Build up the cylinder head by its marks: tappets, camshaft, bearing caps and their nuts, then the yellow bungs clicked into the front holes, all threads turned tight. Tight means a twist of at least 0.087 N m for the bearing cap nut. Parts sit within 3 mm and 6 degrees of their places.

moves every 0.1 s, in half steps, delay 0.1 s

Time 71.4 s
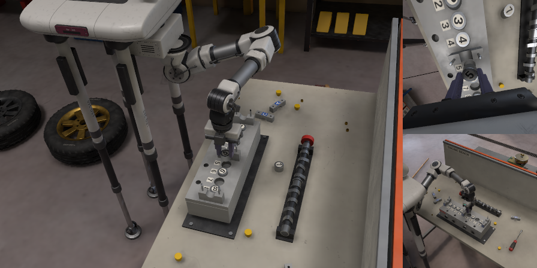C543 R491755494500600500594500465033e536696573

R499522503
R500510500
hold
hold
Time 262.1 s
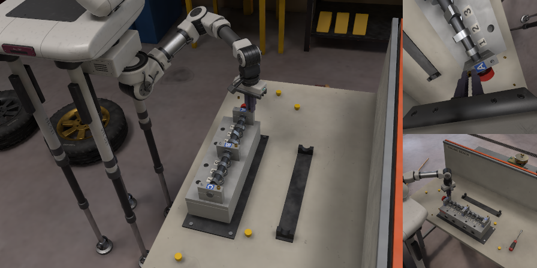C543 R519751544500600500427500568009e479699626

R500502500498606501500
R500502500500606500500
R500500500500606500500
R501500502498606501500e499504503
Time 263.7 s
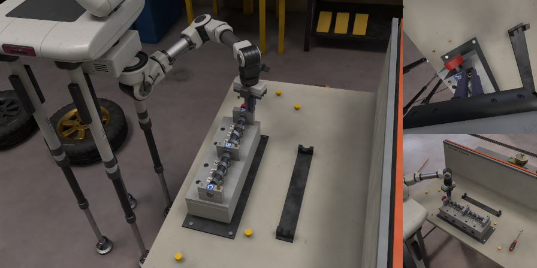C543 R518751544500600500575500434009e482708626

R504500502500582500500
R504500502499560498500
R504500502499550498500
R504500502500548500500e502504499
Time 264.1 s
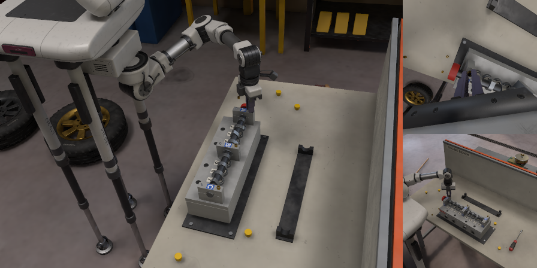C543 R518751544500600500524500403009e482708626

R504500502500548500500e494482502
R504500502499546498500e493478500
R500500500500490500500e503508498
hold
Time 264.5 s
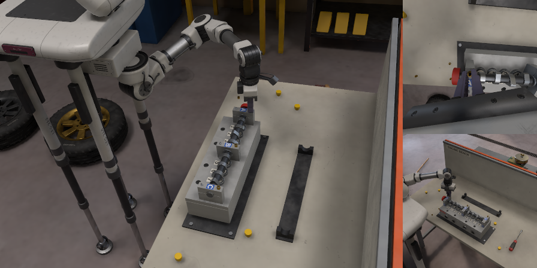C543 R518751544499600500490499400009e481707626

hold
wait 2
R500500500500498500510
hold
hold
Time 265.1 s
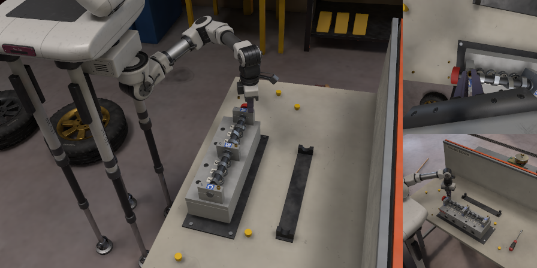C543 R518751544499600500502500400009e482709626

hold
hold
hold
R500498500
R501486502501492497500
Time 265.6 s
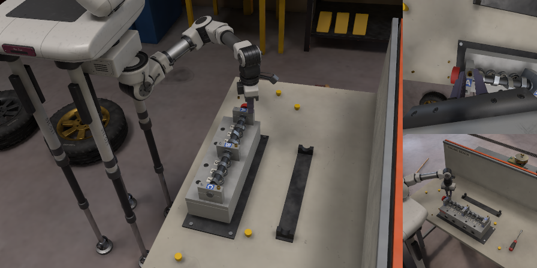C543 R518751544499600500503500400019e482709626

R502474503501478497509
R499472510501454497500
R498476518502434496500
R499488527502424496500
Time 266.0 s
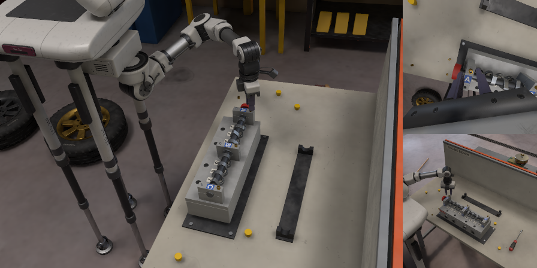C543 R518747545501600500514500401028e480705627

R499496532502422496500
R498502533502422496500
R498502533502422496500
R497502536503422498500
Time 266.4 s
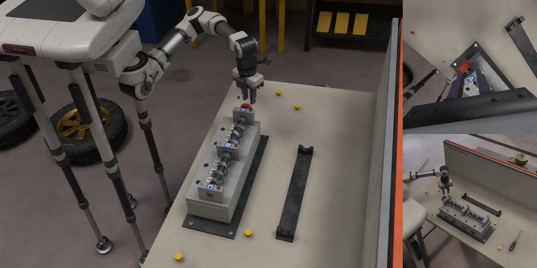C543 R518745551503600503570500429028e475699630

R497504536504422499500
R496504534504422499500
R496502534506424498500e486498512
R496502534504424499500e489504512
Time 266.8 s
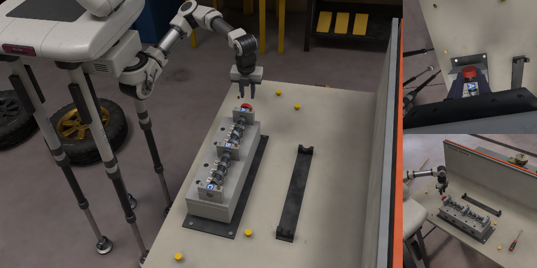C543 R517746558502600506596500472028e469693633

R497506531504422499500e485492510
R495508532506422501500e481484508
R494510531504422502500e490510514
R496514529504422502500e493516514
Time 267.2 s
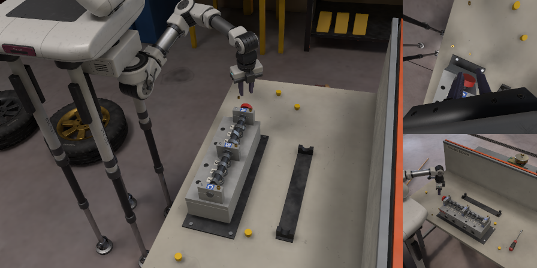C543 R516747566496599510594500535028e466692635

R496518527504422502500
R496522519504422502500
R496526515504422502500e495514511
R498530511502424503500e500528514
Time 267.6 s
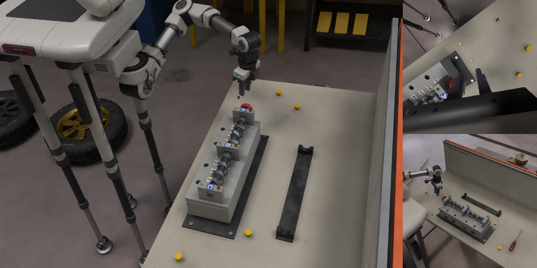C543 R515750571490599509564500577028e464693637

R497532507501424504500e496518512
R498532501501422504500e493504507
R499532498501422504500e490498507
R499532498501422504500e494526516
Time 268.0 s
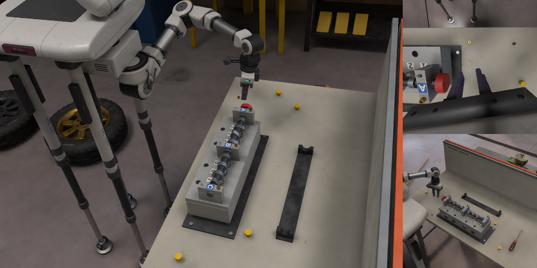C543 R515757573484599502513500599028e463697640

R499532496499422503500e493538522
R499532496499422503500
R502532496499422503500
R502532496498422504500
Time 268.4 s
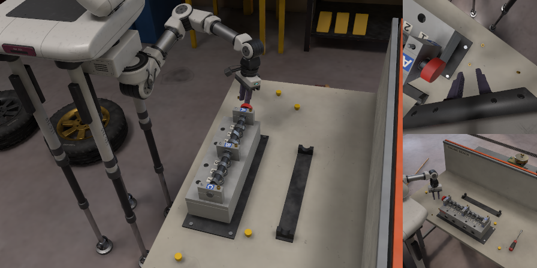C543 R515764572483598490450500586028e461701643

R502532496497424502500
R502534496497432502500
R501538497497446502500
R502554499497468502500
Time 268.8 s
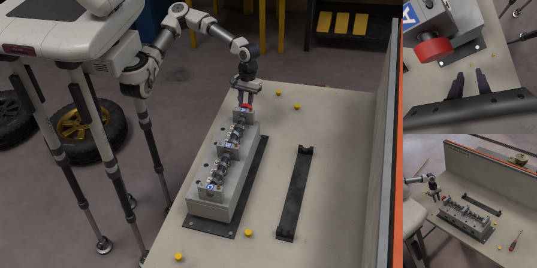C543 R515771572489598481415500552028e456700645

R500566500
R499564498496500501500
R499550498
R500530500496500501500
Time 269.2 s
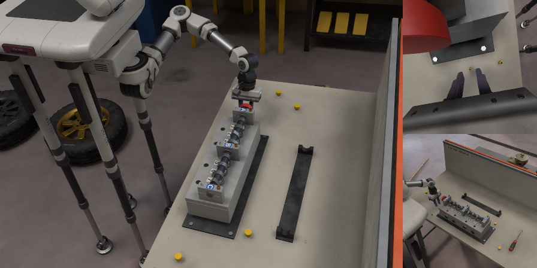C543 R515784571491597477406500534028e457705647

R499514498
R500504500
hold
hold
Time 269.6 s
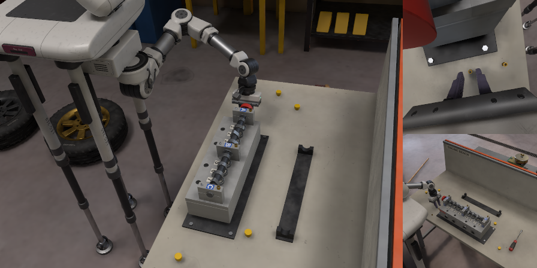C543 R515788571491596475406500534028e457708647

R500502500500498500500
R499514498503492498500
R499526498508484497500e507502496
R500530500511488498500e513500491
R502528499509494496500
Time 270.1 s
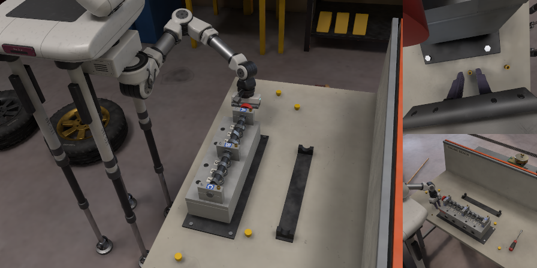C543 R515792571494597477404500527028e458708647

R500516500
hold
hold
hold
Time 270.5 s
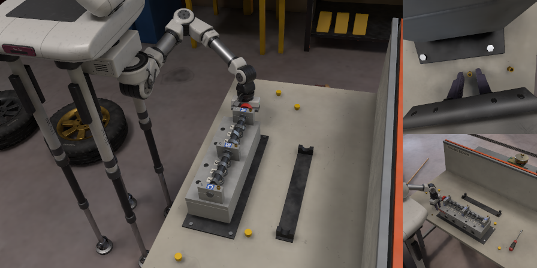C543 R515795571495598481403501526028e460708646

R500500500501500502472
hold
R500500500500500500500
hold
hold
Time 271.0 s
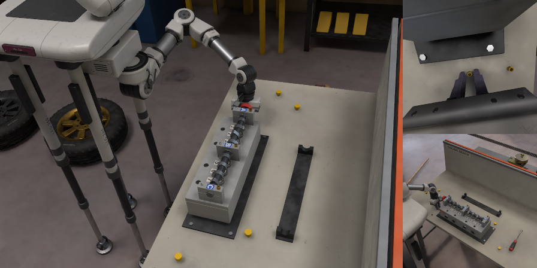C543 R515795571495598481403500526013e460708646

hold
R500498500
R500486500
R500468500
R500442500
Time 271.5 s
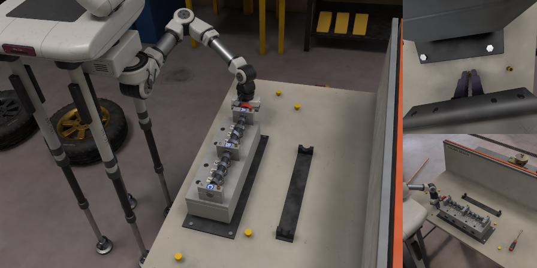C543 R515794571495598481403500526009e459707646

R500418500
R502404499500498500500e478462500
R502398499500494500500e480486506
R501396502501484502500e481490508
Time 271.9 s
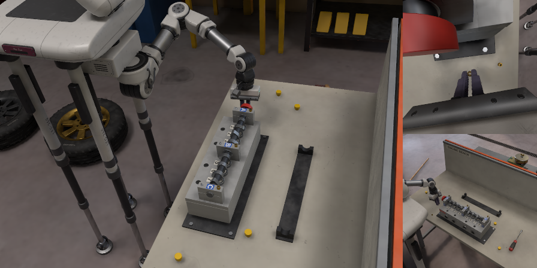C543 R515778571495598481403500525009e456700645

R500396500499476503500e486496507
R498398489498474501500e488486501
R492406477500474500500e499490496
R478424452500474500500e510480486
